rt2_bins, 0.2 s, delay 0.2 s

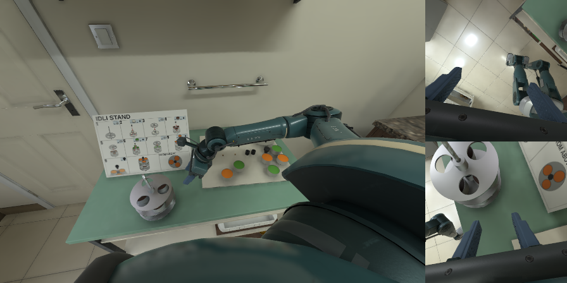R 422 -152 139, 28 42 -86, 83 -55 0, 51. L 277 401 502, 0 0 -100, 0 -100 0, 110. Base. Head -34 41. Camera 99 -48 596, 62 -42 -66, -56 -83 0

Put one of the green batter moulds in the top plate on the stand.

0 124 82 120 102 145 125 121 128 128 128 128 128 128 0 128 128 128 128 128
